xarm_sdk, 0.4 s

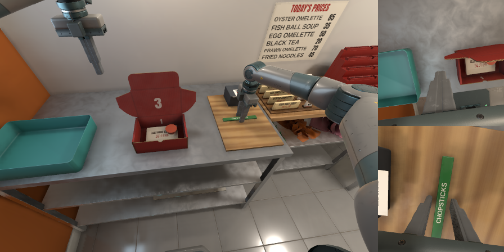R 721 -362 845, 0 0 -100, -100 1 0, 38. L 722 240 1149, 0 0 -100, -1 -100 0, 0. Base. Head -7 46. Camera 137 -11 1428, 69 -9 -72, -13 -99 0
right.set_servo_cartesian([721.2, -361.8, 845.4, -180.0, 0.2, -90.3])
right.set_gripper_position(252)
left.set_servo_cartesian([722.4, 240.3, 1148.9, -179.8, 0.0, -0.4])
left.set_gripper_position(0)
base.move(0.0, 0.0, 0.0)
head.move(-7.4, 45.9)

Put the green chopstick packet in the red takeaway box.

right.set_servo_cartesian([721.4, -361.5, 845.5, -180.0, 0.3, -90.3])
right.set_gripper_position(218)
left.set_servo_cartesian([722.5, 240.1, 1148.8, -179.8, 0.1, -0.4])
left.set_gripper_position(2)
base.move(-0.1, 0.0, 0.0)
